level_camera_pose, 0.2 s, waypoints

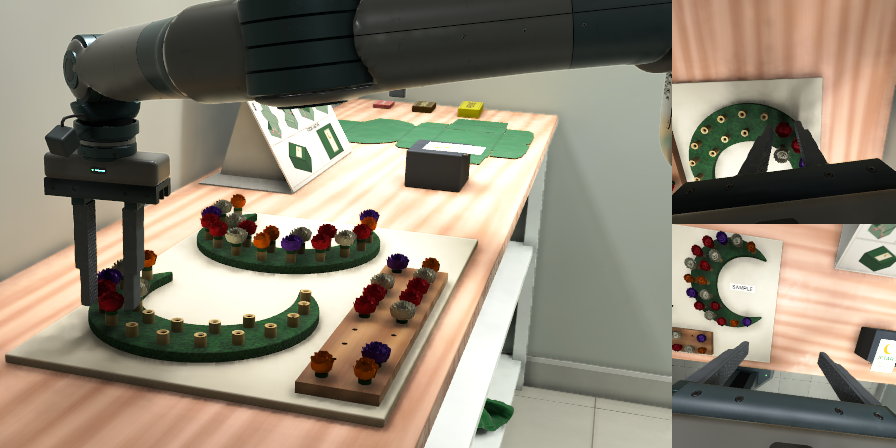R 124 214 1562, 0 100 0, 29 0 96, 128. L -241 398 1045, 0 100 0, -98 0 17, 40. Base. Camera 1317, 1 28 96, 100 -4 0
R531554641500600500529500596128 L440599511500600500402500517040 B500500500

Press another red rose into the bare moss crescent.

hold
